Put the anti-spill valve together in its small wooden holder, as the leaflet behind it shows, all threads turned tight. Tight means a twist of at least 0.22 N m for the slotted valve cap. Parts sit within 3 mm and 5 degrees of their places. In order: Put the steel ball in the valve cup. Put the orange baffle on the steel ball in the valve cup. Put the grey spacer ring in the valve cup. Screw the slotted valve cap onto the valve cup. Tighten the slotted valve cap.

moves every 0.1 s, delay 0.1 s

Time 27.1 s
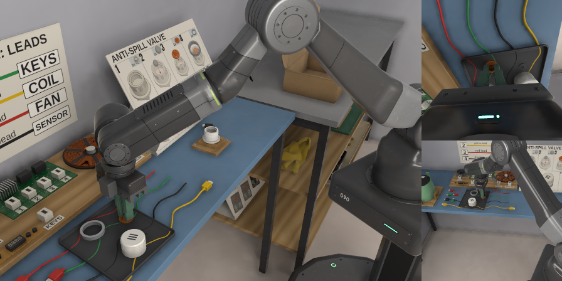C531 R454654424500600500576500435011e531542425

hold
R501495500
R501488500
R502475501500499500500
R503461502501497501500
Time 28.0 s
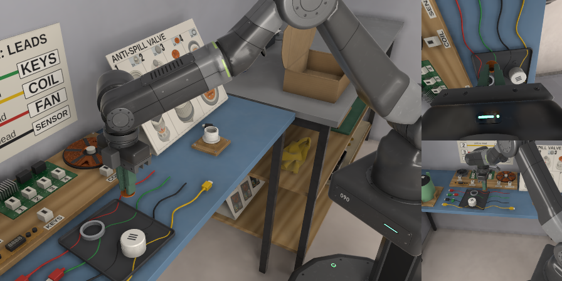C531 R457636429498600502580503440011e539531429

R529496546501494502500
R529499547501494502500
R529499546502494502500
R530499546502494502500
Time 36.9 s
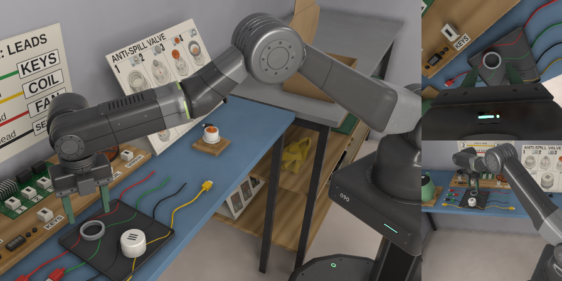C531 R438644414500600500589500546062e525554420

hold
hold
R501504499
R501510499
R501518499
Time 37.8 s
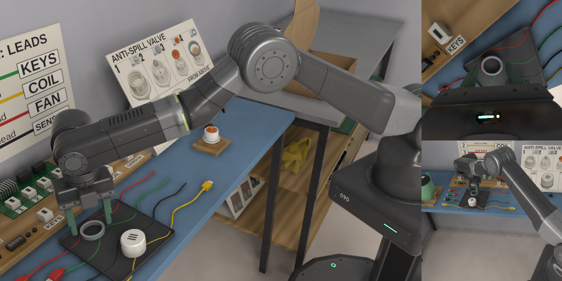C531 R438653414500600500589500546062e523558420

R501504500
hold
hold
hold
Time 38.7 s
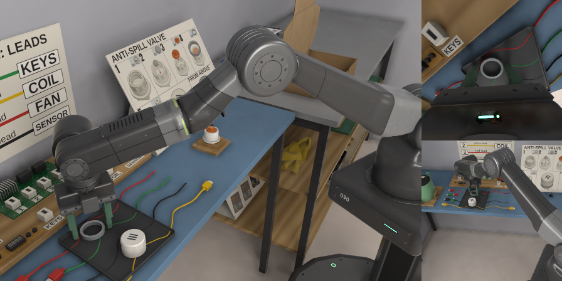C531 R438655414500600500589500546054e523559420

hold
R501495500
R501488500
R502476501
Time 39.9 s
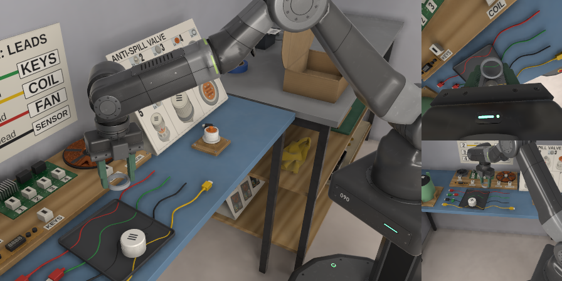C531 R452636433497600498589504546050e535535431

R532498542499500501500
R532499542499500501500
R532499542500500501500
R531499542500500501500
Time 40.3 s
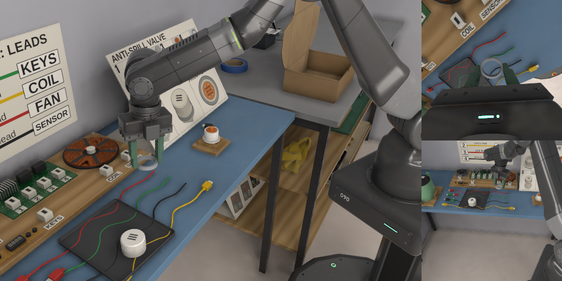C531 R466635451495600497589506546050e543524440

R531499542500500502500
R532499542
R532499542500500501500
R532499542499500501500
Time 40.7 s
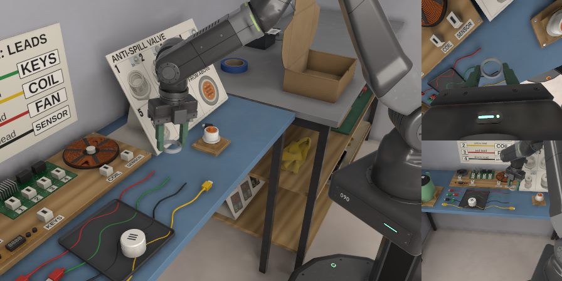C531 R479635469493600496588508546050e551518449

R532499542
R532499542500500501500
R531499542500500501500
R531500540500500501500
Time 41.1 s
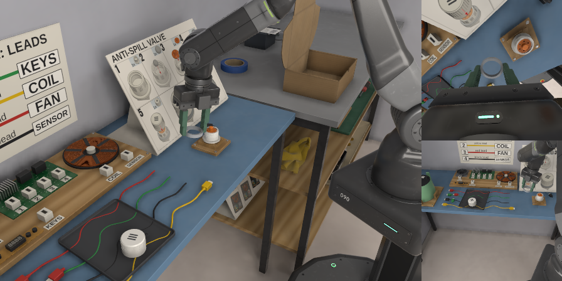C531 R493635487491599495588510546050e558513458

R528502538500500501500
R522505529500500501500
R514509517
R506508507
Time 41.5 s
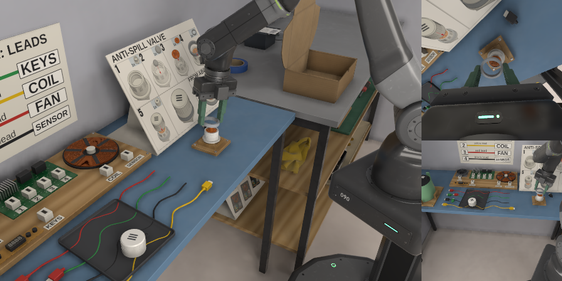C531 R504637501489599494588512546050e562512466

hold
hold
R501499499
hold
hold
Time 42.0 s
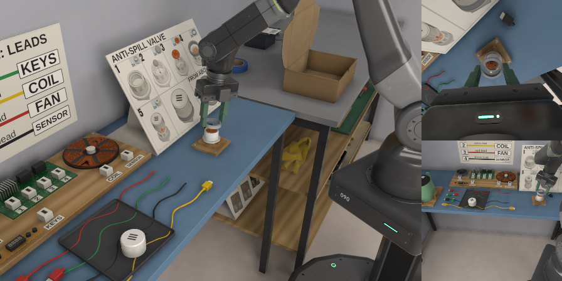C531 R504639502489599495588512546050e562512468

hold
R500500499
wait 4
R501501499
R501503499
R501505500
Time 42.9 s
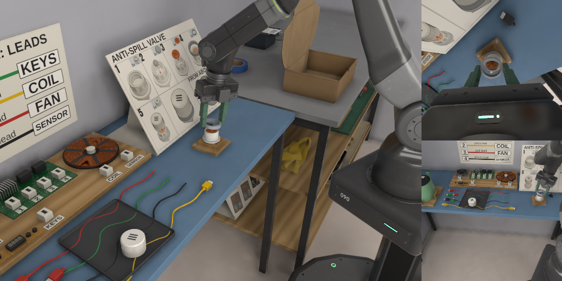C531 R504639502489599495588512546050e561512468

R501505500
R501504500
R501504499
R501503499
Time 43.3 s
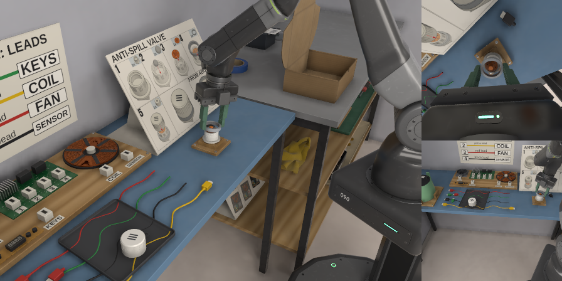C531 R504641502489599495588512546050e560513468

R501502499
R499501499
hold
R500500499501501498500
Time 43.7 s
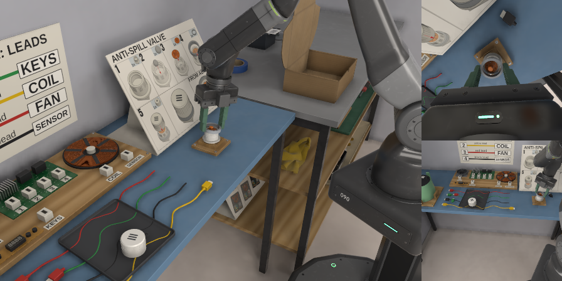C531 R504643501489599495588512546050e559514468

R501501499502501496500
R501501499503500495500
R501501500503500495500
R501502500503500495500
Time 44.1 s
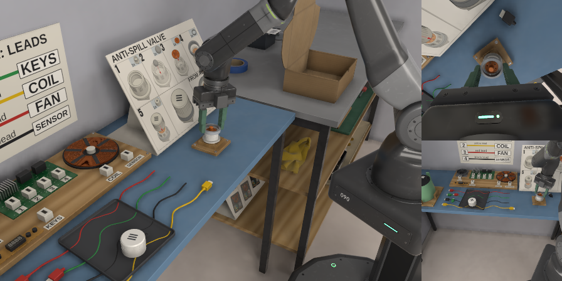C531 R504643501494600497589506546050e557515468

R501503500502500496500
R501504499
R501504499
R501505499
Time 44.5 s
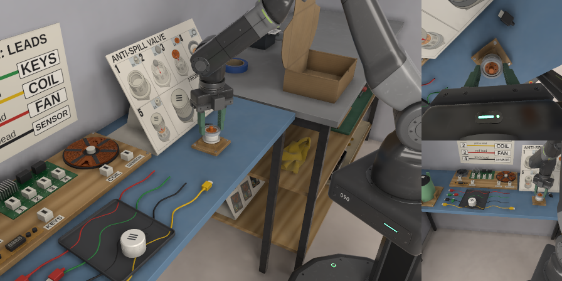C531 R504645501500600500589500546050e555517467

R501505500
R501505500
R501505500
R501504499
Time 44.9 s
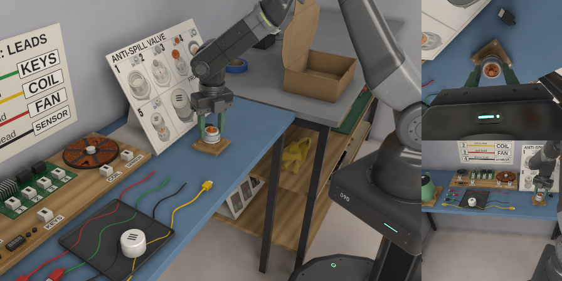C531 R504647501500600500589500546050e554518468

R501503499
R501503500
R501502500
hold
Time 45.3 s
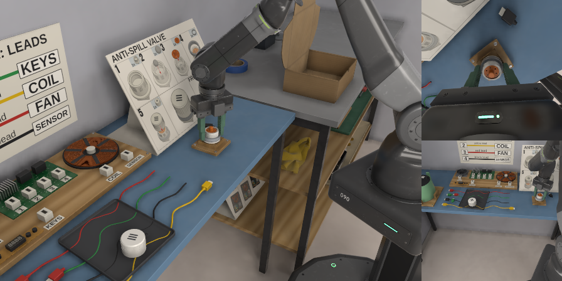C531 R504649501500600500589500546050e553519468

hold
R501499499500500500510
hold
hold
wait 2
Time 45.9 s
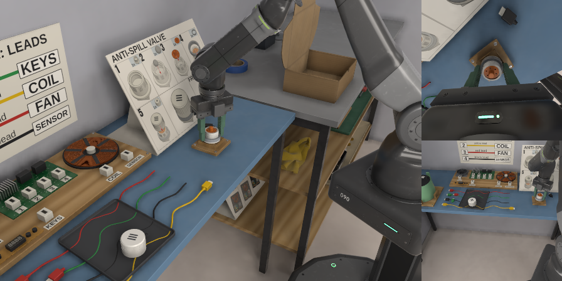C531 R504649501500600500589500546058e552519468

hold
R501496500
R501488500
R500477497
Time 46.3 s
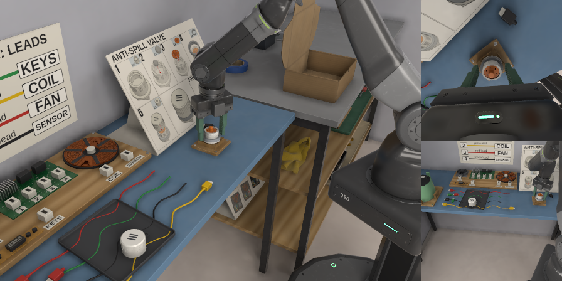C531 R504648501500600500589500546060e553519468

R497466491
R492468478
R486481462
R482494452
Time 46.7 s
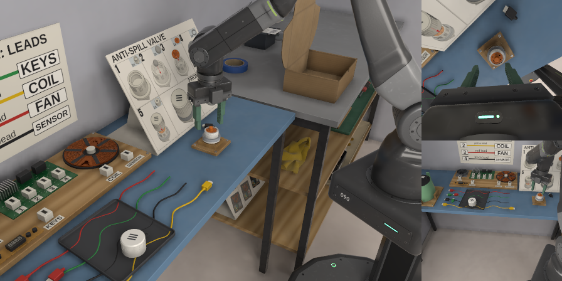C531 R501636495500600500589500546060e559513463

R481500449
R481501449
R481501449
R481501450
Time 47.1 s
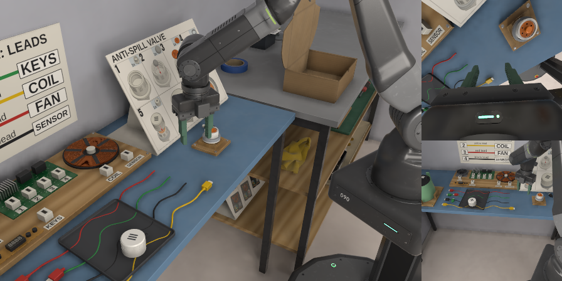C531 R492636474500600500589500546060e556513453

R481502450
R481501449
R482501449
R482501450
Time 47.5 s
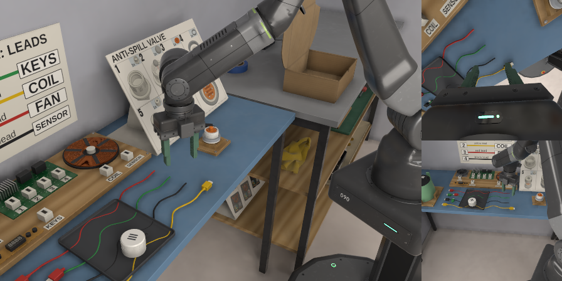C531 R483637452500600500589500546060e552516442

R481501450
R481501449
R482501449
R481501450
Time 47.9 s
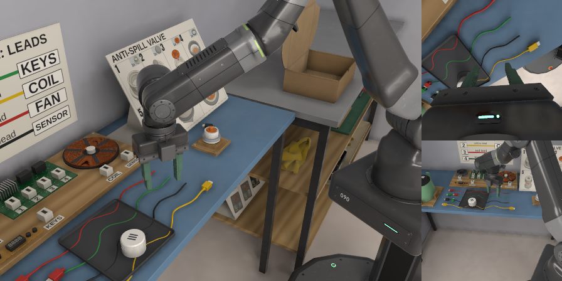C531 R474638431500600500589500546060e548521431

R481501450
R482501451
R484502454500499501500
R487503464
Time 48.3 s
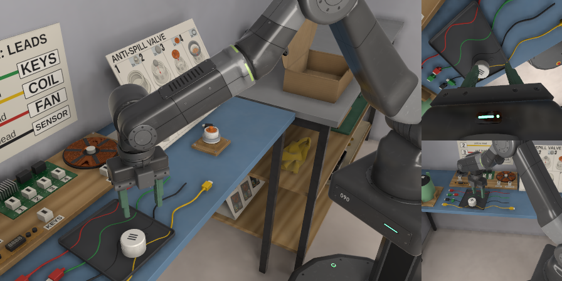C531 R465639410500600500589500546060e543528421

R492505477
R496504489
hold
hold
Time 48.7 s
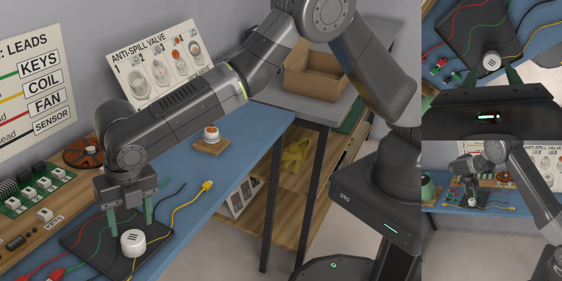C531 R462641402500600501589500546060e540534415

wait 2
R501505500
R501512500
R501521500
R501525500
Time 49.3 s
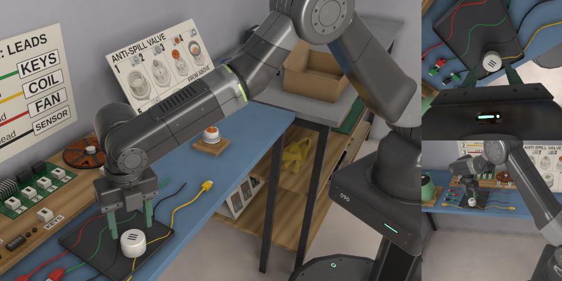C531 R462643402500600500589500546060e539535414

R501521500
R502515500
R501508500
R501504500
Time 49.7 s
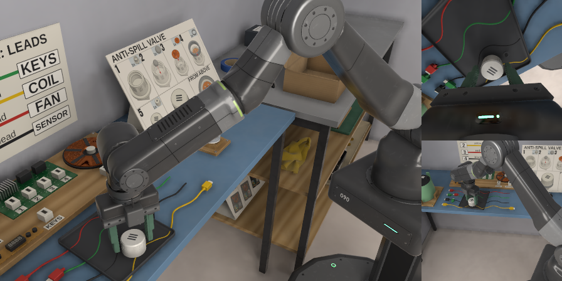C531 R462652402500600500589500546060e537539413

hold
hold
hold
R501499500500500500479
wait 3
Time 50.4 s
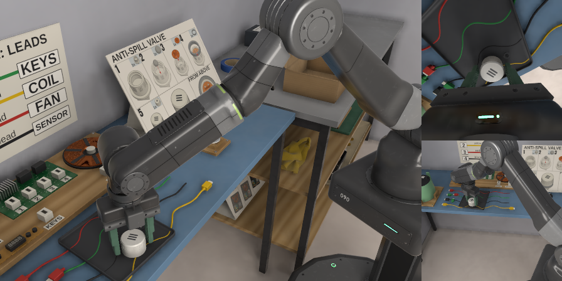C531 R462654402500600500589500546060e536540413

hold
hold
R501495500
R501488500
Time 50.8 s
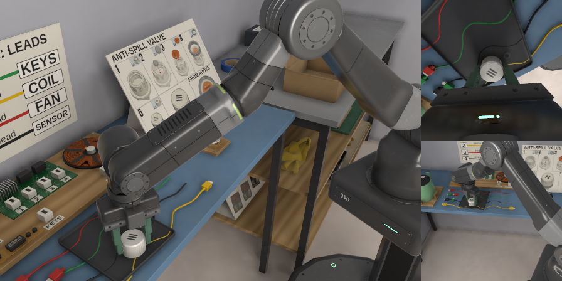C531 R462654402500600500589500546049e536540413

R501476501500499500500
R502463502500497500500
R505457509500495500500
R510460521500494500500
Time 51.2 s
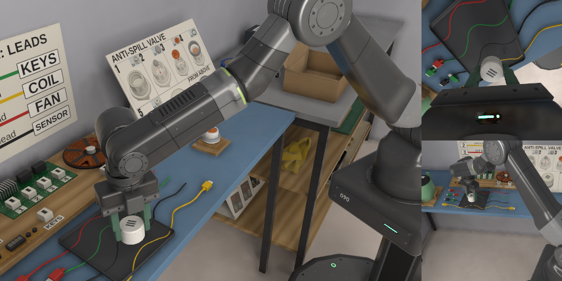C531 R462642402499600500587500549049e539535414

R515471533500494500500
R519485542500494499500
R520495546500494499500
R520499548500494500500
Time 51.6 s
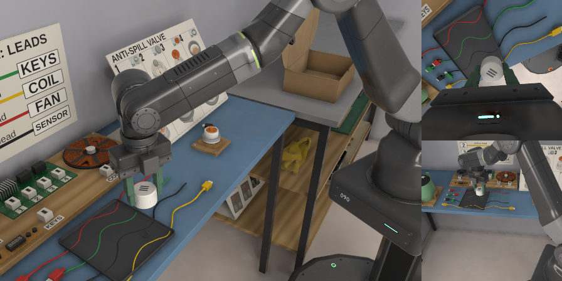C531 R469632417500600500582500557049e546525422

R521499548500493500500
R522499547501493500500
R521499547501494500500
R521499547500494500500
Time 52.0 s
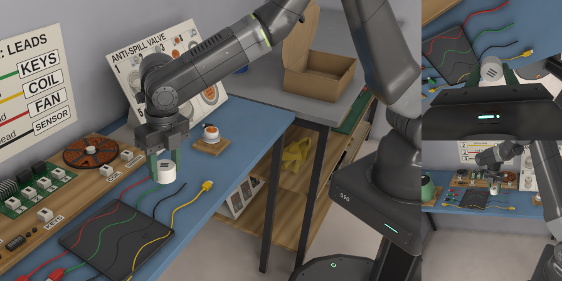C531 R478632437500600500576500564049e551518433

R521499547500494500500
R521499547501493500500
R521499547501493500500
R522499547500494500500
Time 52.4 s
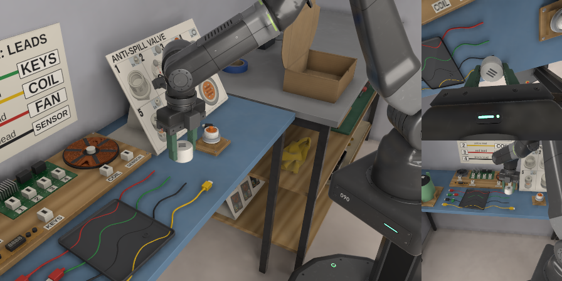C531 R487632457500600500570500572049e556514442

R522499547500494500500
R521499547501493500500
R521499547501493500500
R521499547500494500500
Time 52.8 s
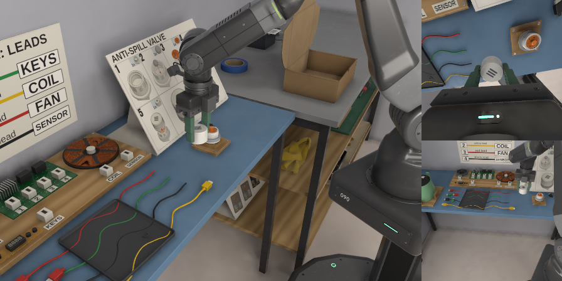C531 R496632477500600500562500578049e559511452

R521499545500494500500
R519499542501494500500
R516500533501495500500
R511502522
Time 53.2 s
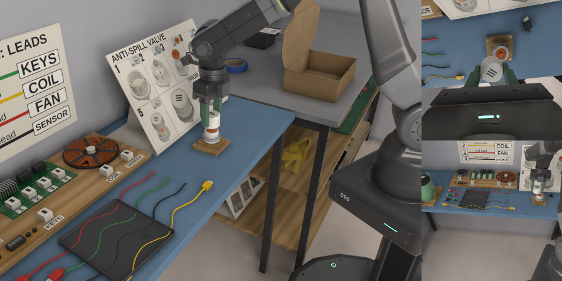C531 R504632495500600500555500583049e563510461

R506502511
R502501504501499500500
R501500500
hold
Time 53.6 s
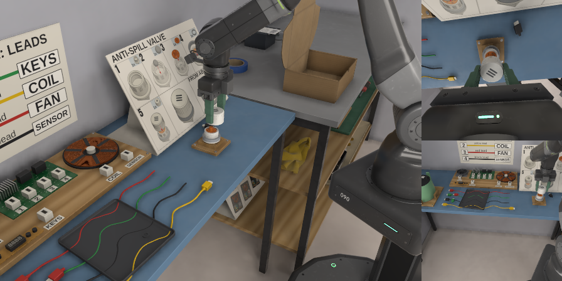C531 R506633500500600500554500584049e563510464

hold
R499501500
R498504501
R496507503
R496509503
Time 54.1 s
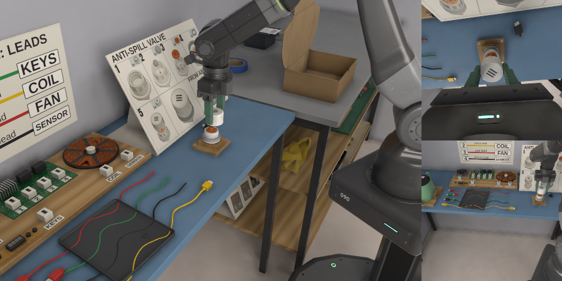C531 R506634500500600500554500584049e562511464

R497510502
R498509501
R500507500
R501506500
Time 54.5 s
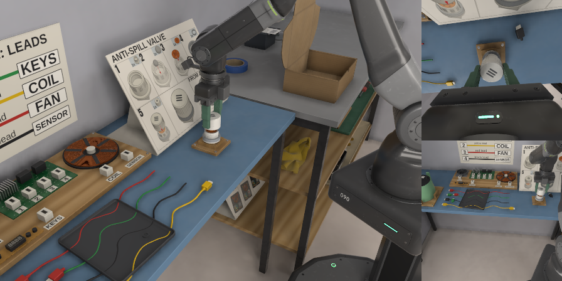C531 R504638501500600500554500584049e559514466

R501505499
R501505499
R501505499
R501505500
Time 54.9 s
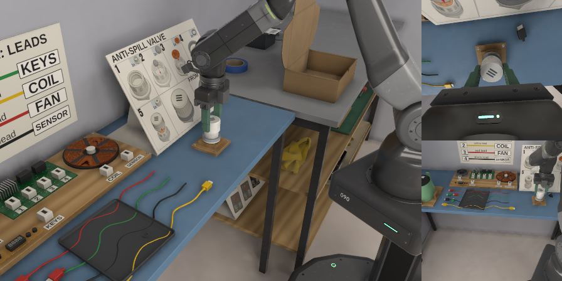C531 R504641501500600500554500584049e557515466

R501504500
R501503500
hold
R501500499
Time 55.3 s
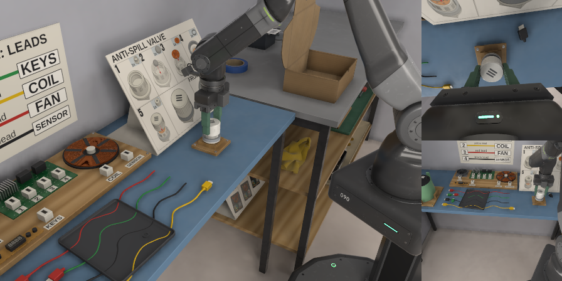C531 R504643501500600500554500584049e556516467

hold
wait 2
R501500500499516500500
R501500500499533500500
R501500499500545500500
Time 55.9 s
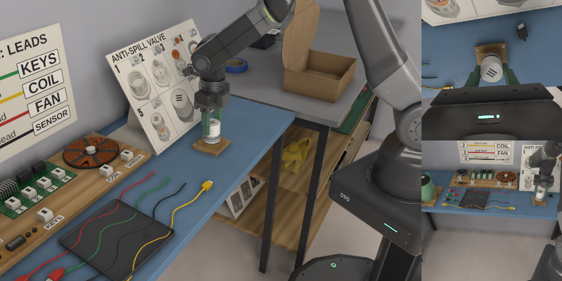C531 R504643501500600500561500580049e556516467

R500500499500551500500
R500500499500554500500
R500500499500555500500
R501500499500555500500
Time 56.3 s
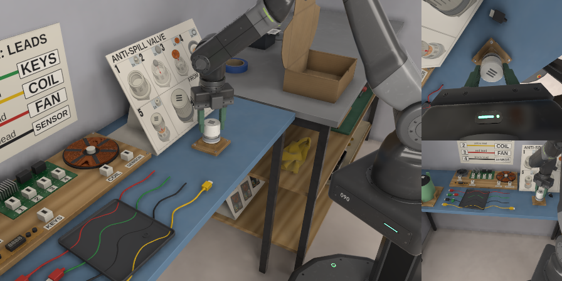C531 R504643501500600500598500520049e556516467

R501500499500555500500
R501500499499555500500
R500500499499555500500
R500500500500555500500
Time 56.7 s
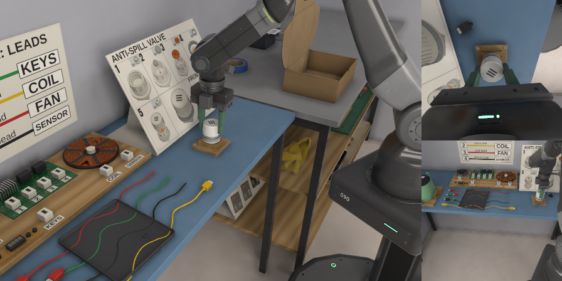C531 R504643501500600500582500443049e556516467

R501500500500555500500
R501500500500555501500
R501500500500555500500
R501500499500555500500
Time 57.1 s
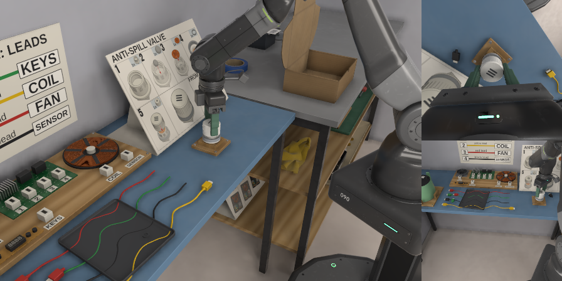C531 R504643502500600500516500401049e556516467

R501500500500555500500
R501500500500555500500
R501500500500555500500
R501500499500555500500
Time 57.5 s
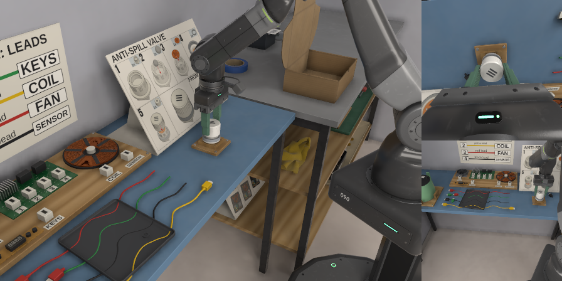C531 R504644502500600500439500421049e556516467

R501500499500555500500
R501500499500555500500
R501500499500555500500
R501500499500556500500
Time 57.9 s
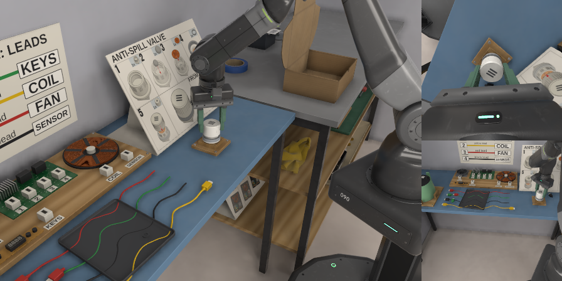C531 R504644502500600500401500489049e555516467

R501500499500556500500
R501500499500555500500
R501500499500555500500
R501500499500555500500
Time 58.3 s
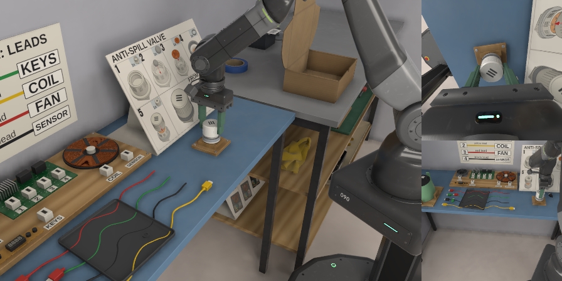C531 R504644502500600500424500565049e555516467

R501500499500554500500
R501500499500548500500
R501500499500539500500
R501500499500523500500
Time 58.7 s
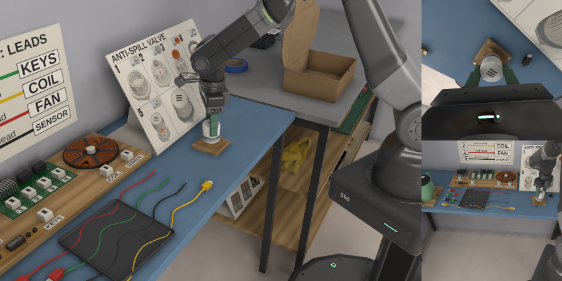C531 R504644502500600500490500600049e555516467

R501500499500509500500
hold
hold
R501500499500500500510
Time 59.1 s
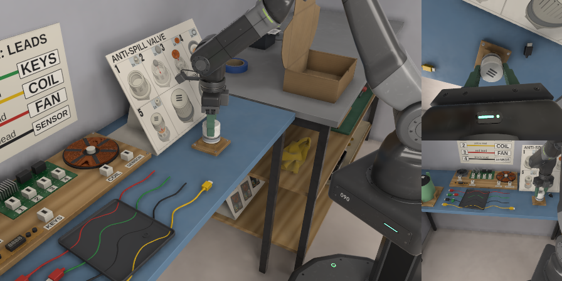C531 R504644502500600500511500599049e556516467

R501500499500500500509
hold
hold
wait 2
R501499500500497500500
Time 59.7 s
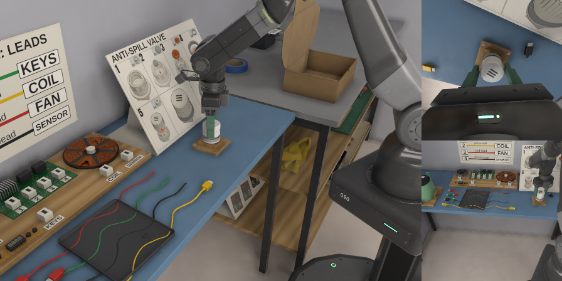C531 R504644501500600500511500599058e555516467

R501499500500484500500
R501499500500469500500
R501499500500457500500
R501499500500450500500
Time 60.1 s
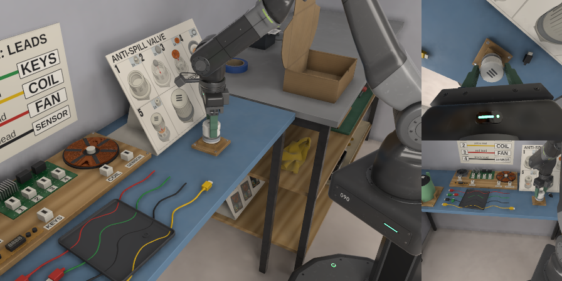C531 R504644501500600500480500598058e555516467

R500499500500447500500
R500499500499446500500
R501499500499445500500
R501500500500445501500
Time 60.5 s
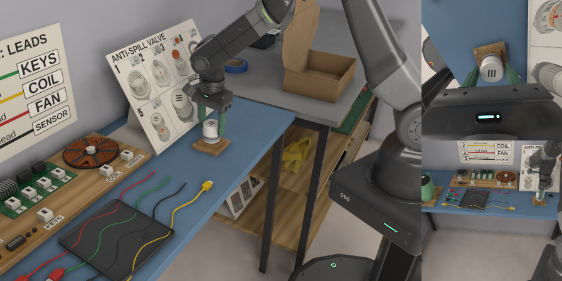C531 R504644502501600500417501556058e555516467

R500499500500446501500
R500499499500446500500
R501499499500446500500
R501500499500446500500
